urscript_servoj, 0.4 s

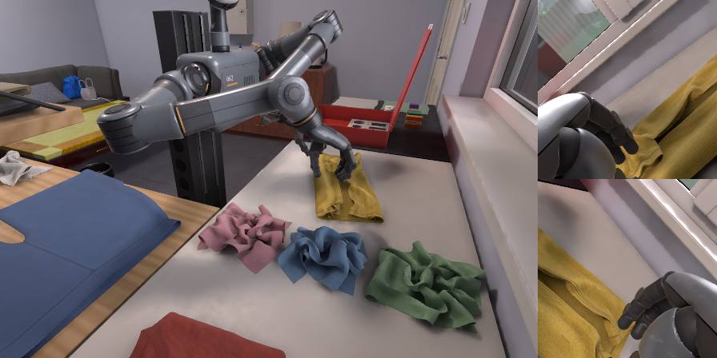R joints 26 79 -18 126 77 -64 18, 542 -244 878, 0 1 -100, 86 51 1, 35, tips 16 21 124, 26 72 125, 6 73 124, -15 73 121. L joints 116 28 -97 118 -118 95 -48, 424 -33 836, 31 10 -95, -91 -26 -32, 25, tips 16 -26 124, 25 -67 125, 6 -68 125, -14 -68 121. Torso joints 493. Base. Camera 726 -876 1199, -43 77 -47, 87 49 0
servoj([0.4533, 1.3859, -0.3179, 2.1971, 1.3415, -1.1210, 0.3160]) # right
rq_move(162) # right
set_thumb([0.016, 0.021, 0.124]) # right
set_index([0.026, 0.072, 0.125]) # right
set_middle([0.006, 0.073, 0.124]) # right
set_ring([-0.015, 0.073, 0.121]) # right
servoj([2.0183, 0.4803, -1.7006, 2.0584, -2.0595, 1.6657, -0.8391]) # left
rq_move(190) # left
set_thumb([0.016, -0.026, 0.124]) # left
set_index([0.025, -0.067, 0.125]) # left
set_middle([0.006, -0.068, 0.125]) # left
set_ring([-0.014, -0.068, 0.121]) # left
set_torso([0.493])
set_base([0.000, 0.000, 0.0000])

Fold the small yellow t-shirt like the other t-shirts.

servoj([2.0353, 0.6462, -1.6086, 2.1211, -1.9759, 1.4985, -1.0664]) # left
rq_move(171) # left
set_thumb([0.016, -0.022, 0.124]) # left
set_index([0.025, -0.070, 0.125]) # left
set_middle([0.006, -0.070, 0.125]) # left
set_ring([-0.014, -0.070, 0.121]) # left
set_base([0.000, 0.000, 0.0001])
